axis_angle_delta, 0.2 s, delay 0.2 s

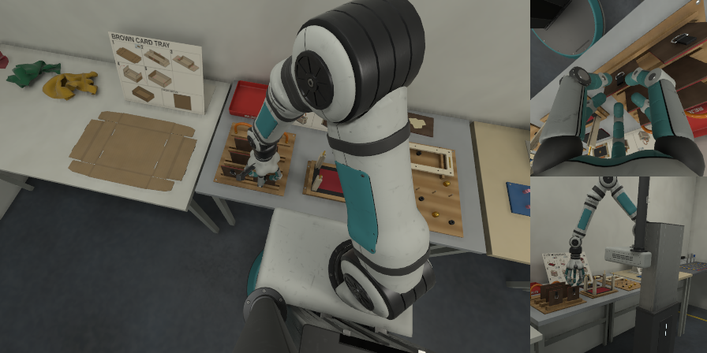R 341 289 138, 1 0 -100, 100 4 1, 44, tips 0 -30 146, 28 -9 146, 18 24 147, -18 25 146, -28 -9 146. Base. Camera -2 203 937, 38 9 -92, 24 -97 0

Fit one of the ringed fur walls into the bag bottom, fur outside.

position: 0.1 0.1 -1.0; rotation: -0.29 0.96 0.04 0.6; gripper: 4.4; thumb: 0.0 0.0 0.0; index: 0.0 0.0 0.0; middle: 0.0 0.0 0.0; ring: 0.0 0.0 0.0; little: 0.0 0.0 0.0
